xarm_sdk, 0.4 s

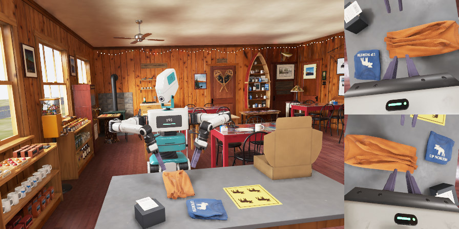R 553 -92 161, 7 38 -92, 100 -1 7, 32. L 552 97 162, 7 -37 -93, -100 0 -7, 28. Base. Camera 1902 -193 672, -98 12 -13, 13 99 -4
right.set_servo_cartesian([552.8, -92.4, 160.7, 175.7, -22.2, 91.3])
right.set_gripper_position(210)
left.set_servo_cartesian([552.1, 96.7, 161.5, -175.4, -21.8, -91.5])
left.set_gripper_position(188)
base.move(0.0, 0.0, 0.0)

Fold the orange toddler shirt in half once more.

right.set_servo_cartesian([553.4, -92.4, 160.4, 175.7, -22.2, 91.3])
left.set_servo_cartesian([552.4, 96.8, 161.4, -175.5, -21.8, -91.5])
base.move(42.4, 0.0, 0.0)
